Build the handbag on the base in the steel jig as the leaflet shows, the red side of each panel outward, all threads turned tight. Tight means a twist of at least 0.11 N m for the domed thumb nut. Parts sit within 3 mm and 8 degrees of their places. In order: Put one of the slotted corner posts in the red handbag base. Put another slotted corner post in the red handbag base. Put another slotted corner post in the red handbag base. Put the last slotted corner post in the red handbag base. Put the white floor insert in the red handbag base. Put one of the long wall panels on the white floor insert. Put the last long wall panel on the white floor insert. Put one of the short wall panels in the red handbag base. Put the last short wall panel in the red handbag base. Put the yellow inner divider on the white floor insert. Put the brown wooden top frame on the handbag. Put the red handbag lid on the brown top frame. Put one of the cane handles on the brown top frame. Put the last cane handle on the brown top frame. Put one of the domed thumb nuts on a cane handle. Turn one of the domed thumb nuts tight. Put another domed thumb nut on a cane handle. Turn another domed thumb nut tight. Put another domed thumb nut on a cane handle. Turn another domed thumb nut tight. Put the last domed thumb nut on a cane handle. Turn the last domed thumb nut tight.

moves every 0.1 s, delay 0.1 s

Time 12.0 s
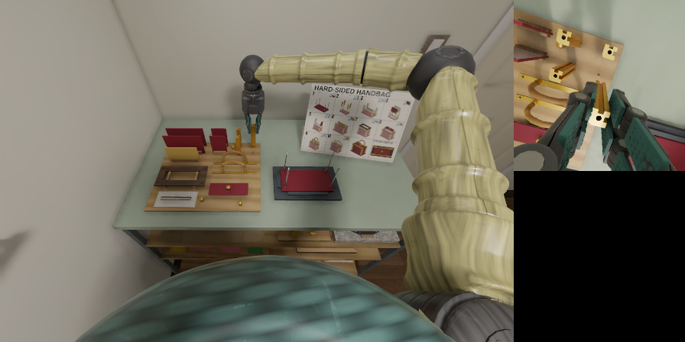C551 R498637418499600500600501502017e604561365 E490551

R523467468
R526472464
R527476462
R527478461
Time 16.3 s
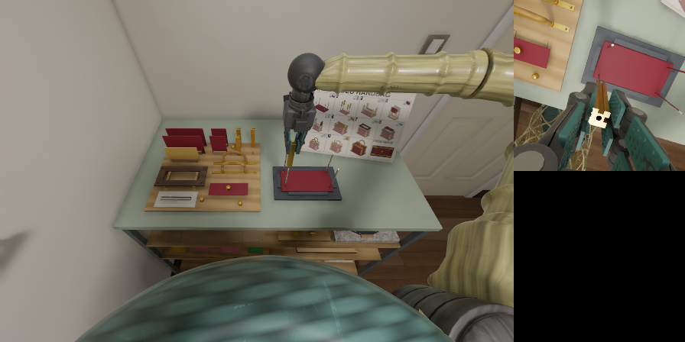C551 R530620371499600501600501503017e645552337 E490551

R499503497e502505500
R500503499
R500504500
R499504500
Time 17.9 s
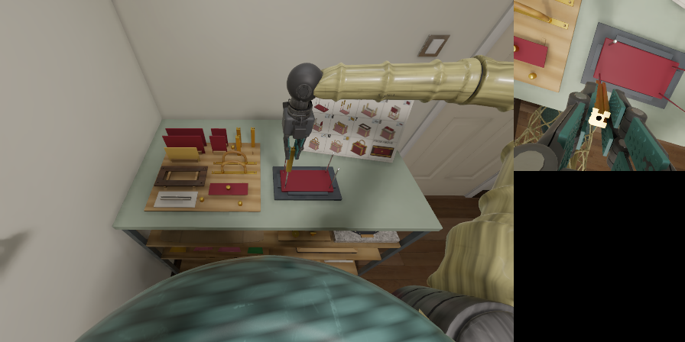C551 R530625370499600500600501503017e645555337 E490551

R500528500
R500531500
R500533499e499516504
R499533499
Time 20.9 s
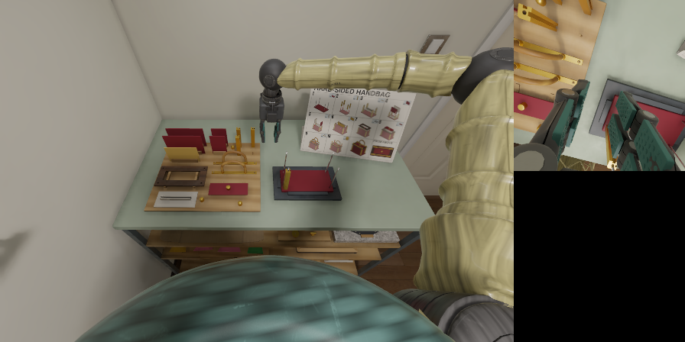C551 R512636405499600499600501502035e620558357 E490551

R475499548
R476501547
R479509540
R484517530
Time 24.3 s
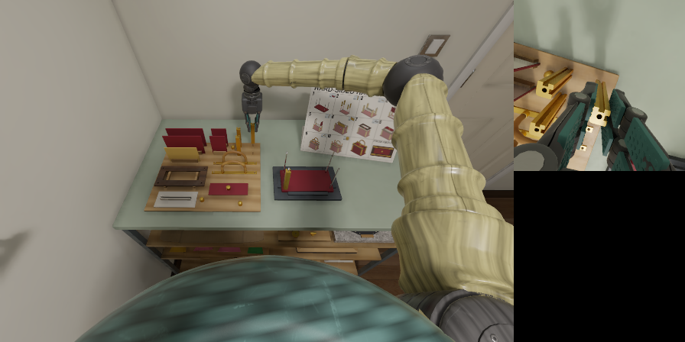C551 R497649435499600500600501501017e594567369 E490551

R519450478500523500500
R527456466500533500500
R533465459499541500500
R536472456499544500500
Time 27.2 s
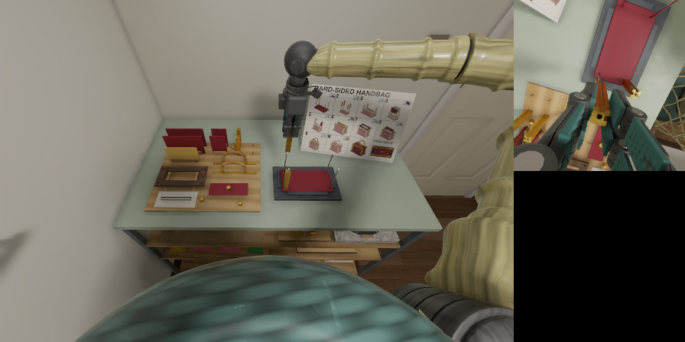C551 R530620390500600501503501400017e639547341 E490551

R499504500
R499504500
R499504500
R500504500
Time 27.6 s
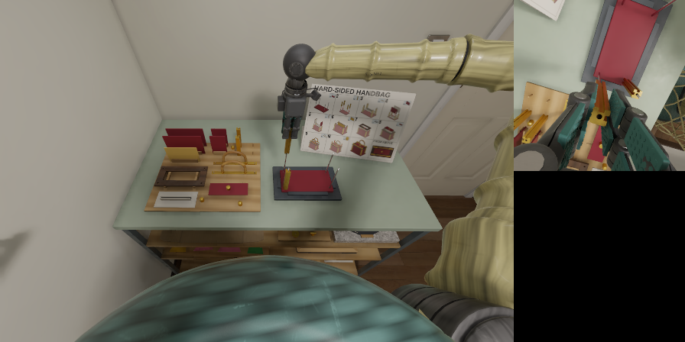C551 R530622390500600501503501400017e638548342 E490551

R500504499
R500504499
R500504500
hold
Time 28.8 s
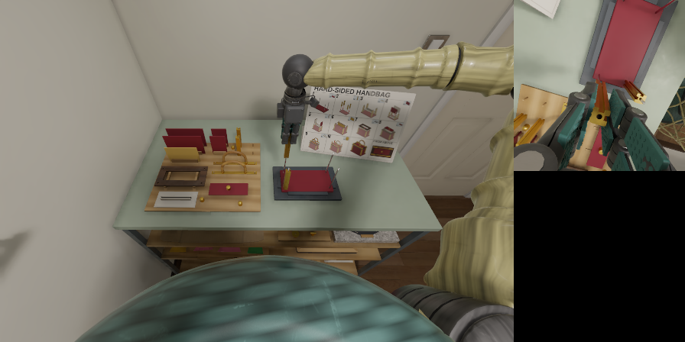C551 R530629390500600500503500400017e638550343 E490551

R499533499500500501500e498517505
R499532500e498518505
R499531500
R499527499500500500500
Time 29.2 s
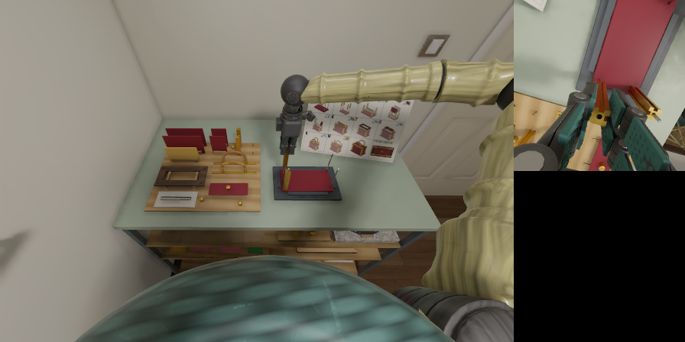C551 R530643390500600500503500400017e637556345 E490551

R499519499
R499512499
R499506499
hold
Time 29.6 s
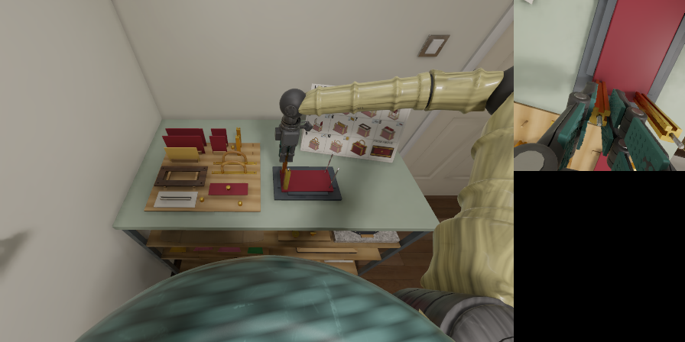C551 R530652390500600500503500400017e636560347 E490551

hold
R499500500500500500519
hold
hold
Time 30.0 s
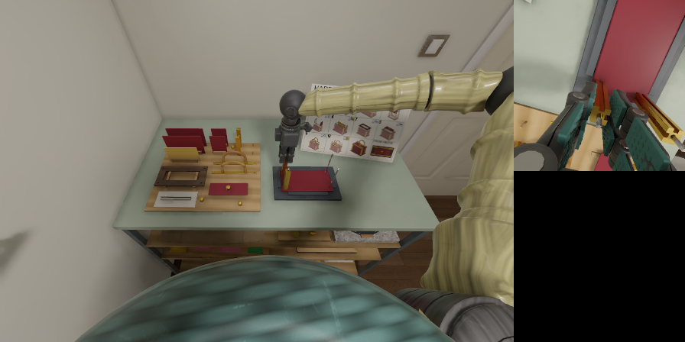C551 R529653390500600500503500400027e636560347 E490551

hold
hold
hold
R500489500
R499476501
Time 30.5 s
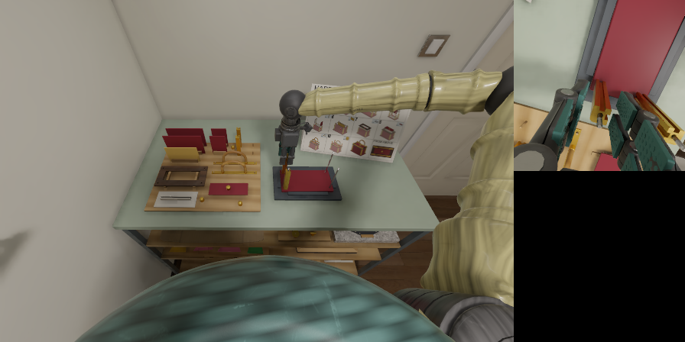C551 R530652390500600500503500400036e636560347 E490551

R492465504
R483462509
R470473518499500500500e474489517
R459487526e462496526
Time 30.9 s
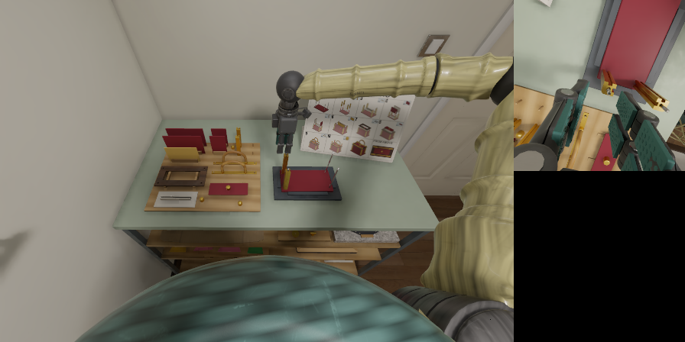C551 R525638393499600500503500400036e634554347 E490551

R454497529500501500500
R454499529
R454499527
R454499528
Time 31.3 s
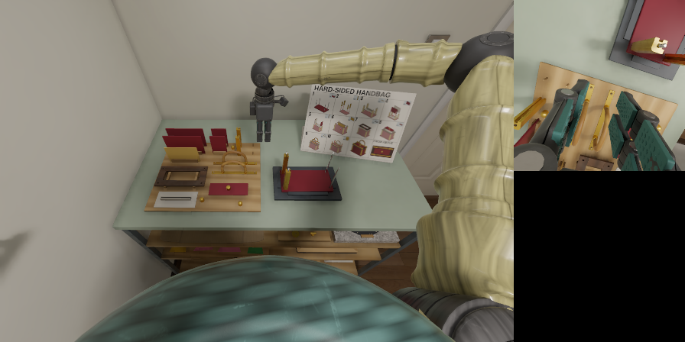C551 R505636405500600499502499400036e615552358 E490551

R455499529501501501500
R456501527
R464510522
R474518516
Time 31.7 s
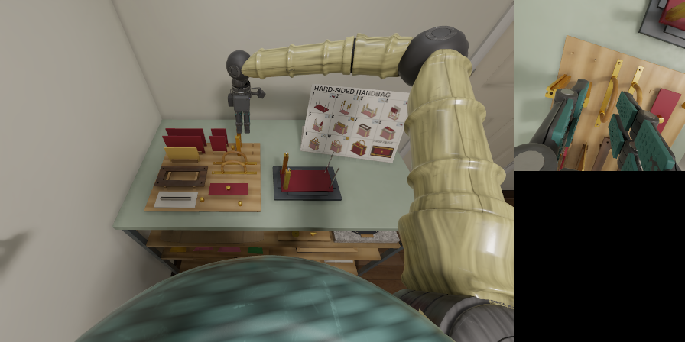C551 R486636417499600499502499400036e595553367 E490551

R486521509
R494519504e493513504
R499514501
R500510500
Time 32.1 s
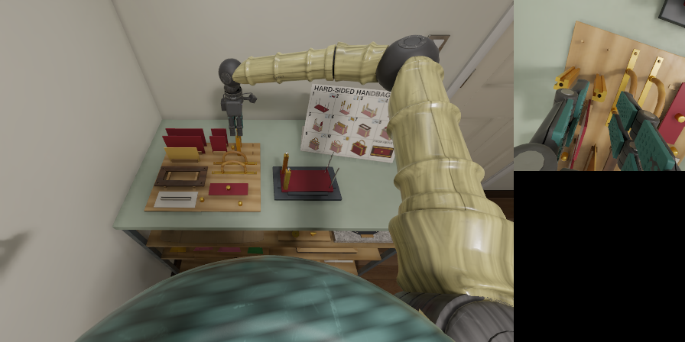C551 R480644421499600499502499400036e586558371 E490551

R500507500
R500504499
R500502499
hold
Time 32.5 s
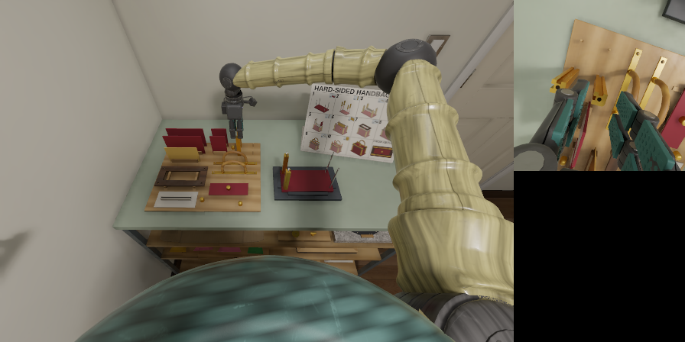C551 R480647421499600500502500400036e586560371 E490551

hold
hold
R500505500500501499500
R500512500
R500517500
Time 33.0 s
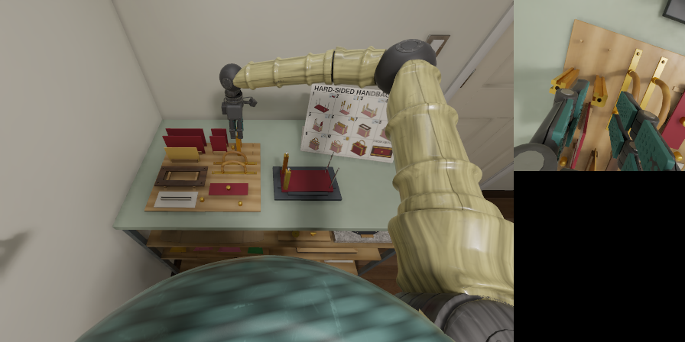C551 R480648421499600500501500400036e585560371 E490551

R500518500
R500516500
R500513500
R500507500
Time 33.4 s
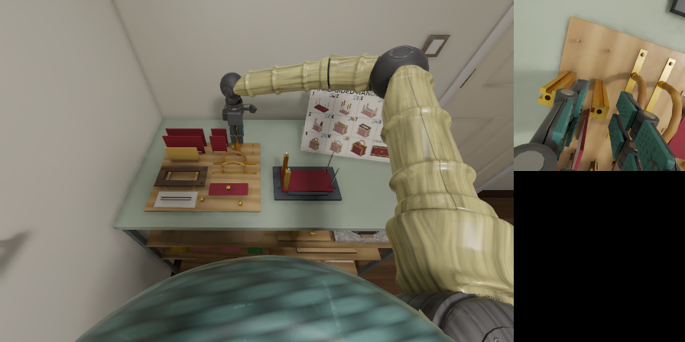C551 R480655421500600500501500400036e584564372 E490551

hold
hold
R500500499500500500464
R500500500
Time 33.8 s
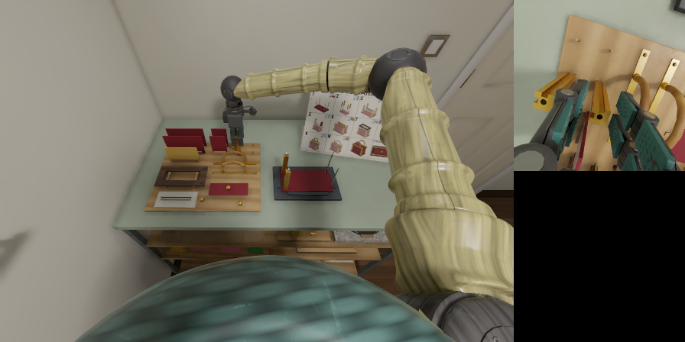C551 R480657421499600500501500400036e584564372 E490551

hold
hold
hold
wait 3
R500490499
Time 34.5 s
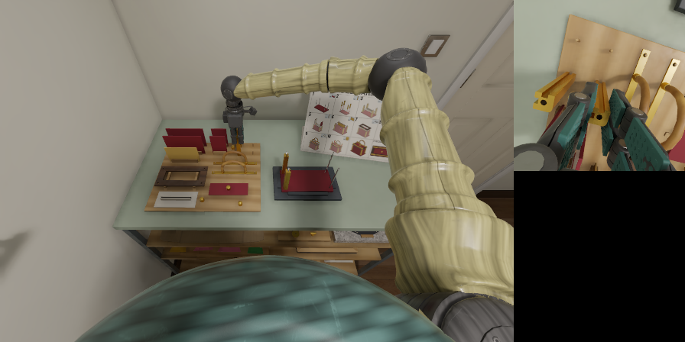C551 R480657421499600500501500400017e584564372 E490551

R500479500
R500468500
R501461498500499500500
R509453494500495500500
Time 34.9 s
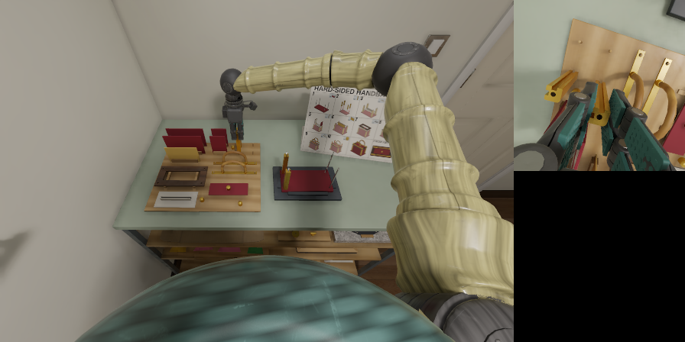C551 R481649421499600500501500400017e585560371 E490551

R519448490500491500500e525478489
R533454484499485500500
R544466478499479499500
R550477475499476499500
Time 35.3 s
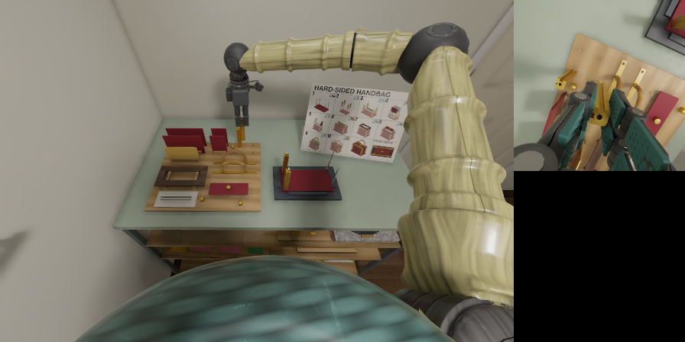C551 R489628417499600501515501401017e597550366 E490551

R552485473499475499500
R553489473499474500500
R554489473499474500500
R555490472499474499500e552507467
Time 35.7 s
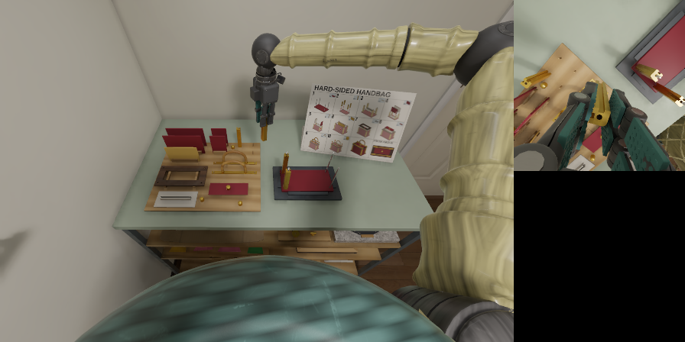C551 R511620405499600501550501414017e620548355 E490551

R554490472499474499500e550509465
R553490472499474499500e549510462
R553489472499475499500
R553490473499475499500
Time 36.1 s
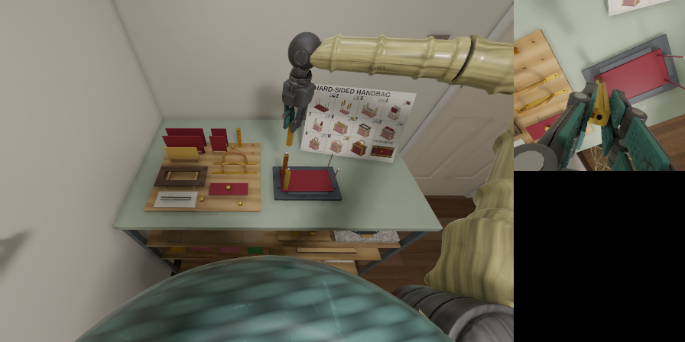C551 R535616393499600501580501440017e642551339 E490551

R552490474499475499500
R549490474499476499500
R545491476499478499500
R539495479499481499500
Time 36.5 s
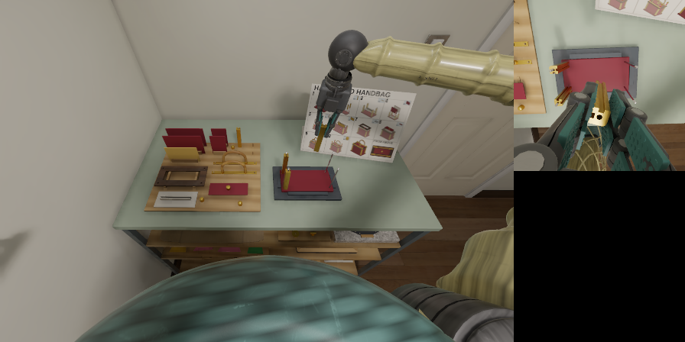C551 R558611382499600501596501473017e661556320 E490551

R533499483500483499500
R525507487500488499500
R516513491499492499500
R508514495
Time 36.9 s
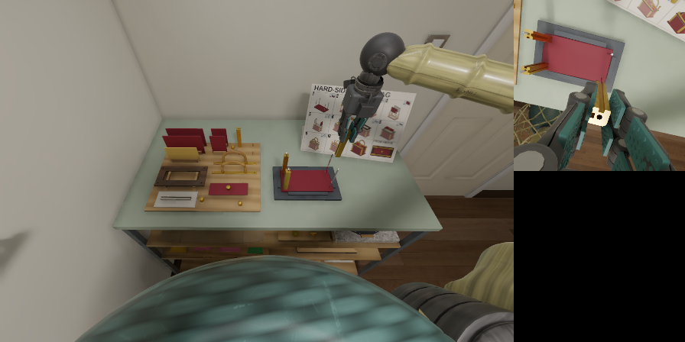C551 R573611375500600502600500497017e671562305 E490551

R502512499500498499500
R500510500
R500507499500500500500
R500504499
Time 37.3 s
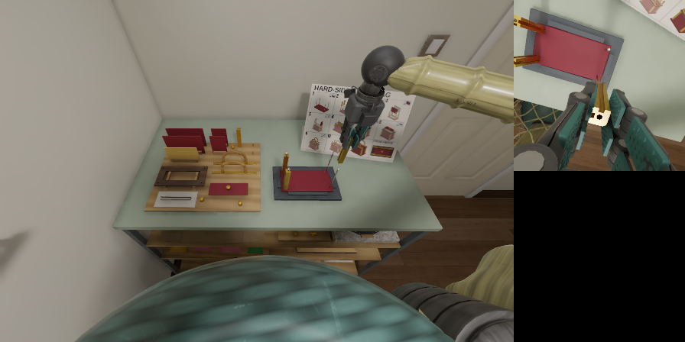C551 R575617374501600501600499502017e672564303 E490551

R500502500
R499501500
hold
hold
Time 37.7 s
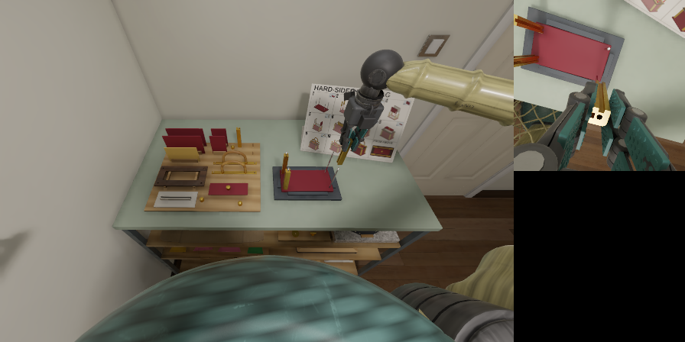C551 R575619373500600501600500501017e672564303 E490551

hold
R500499498
R500500497
R499501495500500501500
R499502495
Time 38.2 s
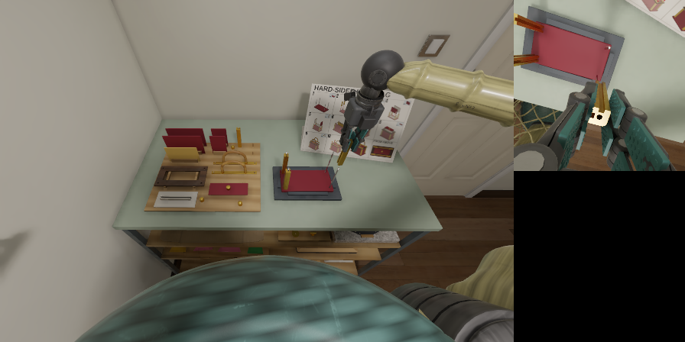C551 R575619373500600501600500501017e672564302 E490551

R499502495
R499501495500499500500
R499502496
R499503498
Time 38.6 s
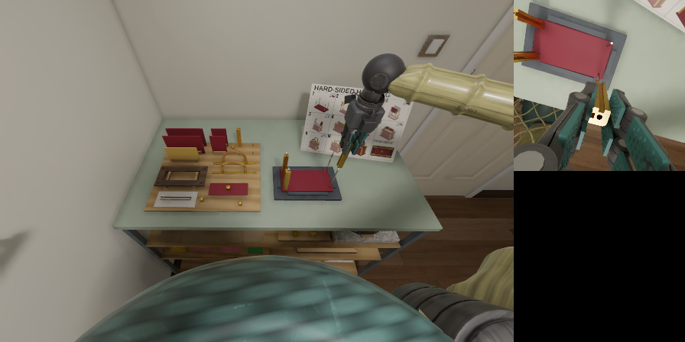C551 R575620371500600501600500502017e673565301 E490551

R500503499
R500503500
R499504499
R499504499
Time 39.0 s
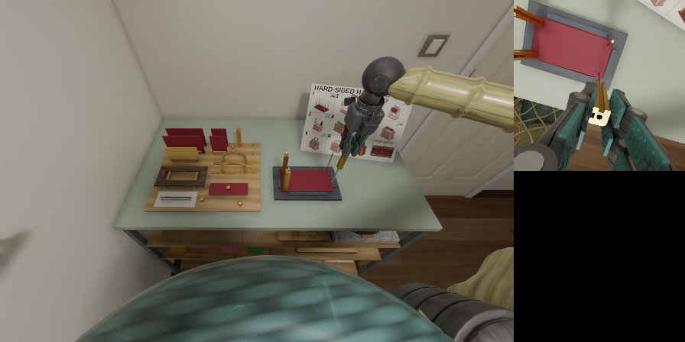C551 R575621370499600501600501502017e673566301 E490551

R499504500
R500503500
R500503499
R499504499
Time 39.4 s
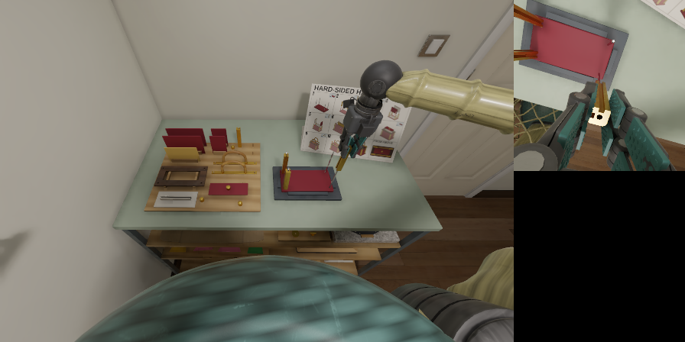C551 R575623370499600501600501502017e673566301 E490551

hold
R499499500
hold
hold
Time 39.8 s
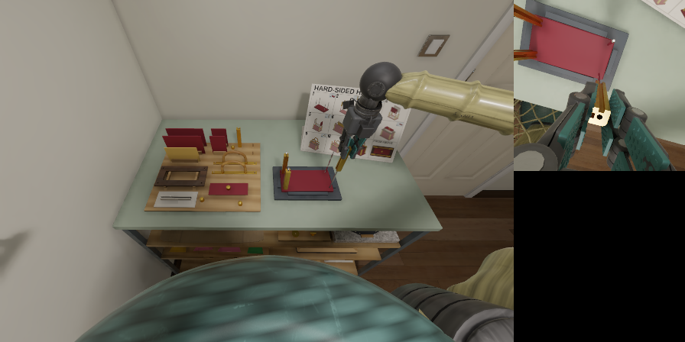C551 R575624370500600501600500502017e673566301 E490551

hold
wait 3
R499500500
hold
R498500501
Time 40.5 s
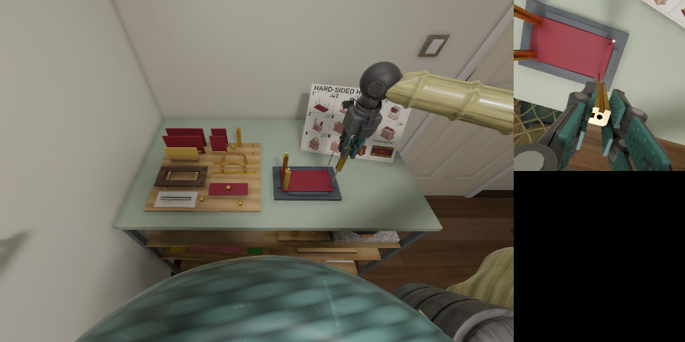C551 R575624370499600501600501502017e673566301 E490551

hold
R499501500
R500502499501500501500
hold
